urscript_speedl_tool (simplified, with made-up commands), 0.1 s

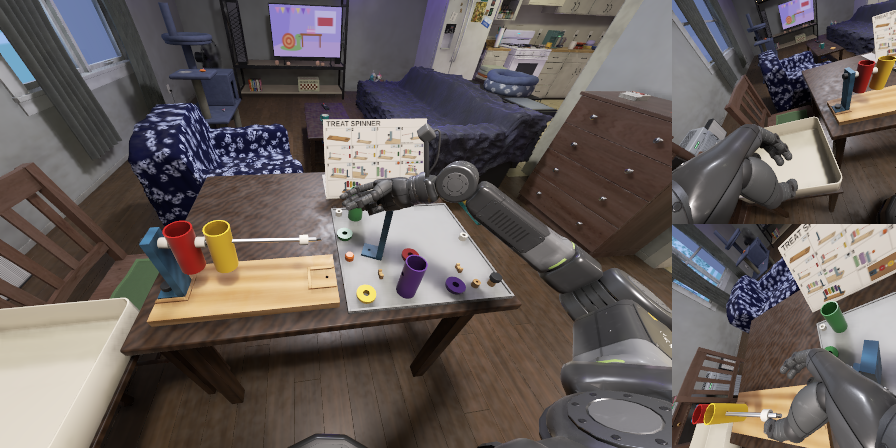R 41 325 439, -92 30 -24, -8 45 89, 68, tips 15 6 124, 24 88 125, 7 88 125, -10 40 66, -22 39 59. L -587 304 -23, 32 94 13, 37 0 -93, 26, tips 15 -26 124, 24 -67 126, 6 -67 126, -10 -41 66, -21 -39 60. Base. Head -21 37. Camera 579, 2 67 75, 100 -4 0

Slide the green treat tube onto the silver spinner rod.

right: speedl(in_tool([0.069, 0.074, -0.104, -0.20, -0.65, -0.20]), a=5)
right: rq_move(75)
right: set_thumb([0.000, 0.000, 0.000])
right: set_index([0.000, 0.000, 0.000])
right: set_middle([0.000, 0.000, 0.000])
right: set_ring([0.000, 0.000, 0.000])
right: set_little([0.000, 0.000, 0.000])
left: speedl(in_tool([0.000, 0.000, 0.000, 0.00, 0.00, 0.00]), a=5)
left: rq_move(186)
left: set_thumb([0.000, 0.000, 0.000])
left: set_index([0.000, 0.000, 0.000])
left: set_middle([0.000, 0.000, 0.000])
left: set_ring([0.000, 0.000, 0.000])
left: set_little([0.000, 0.000, 0.000])
set_base([0.000, 0.000, 0.00])
set_head([0.00, 0.00])
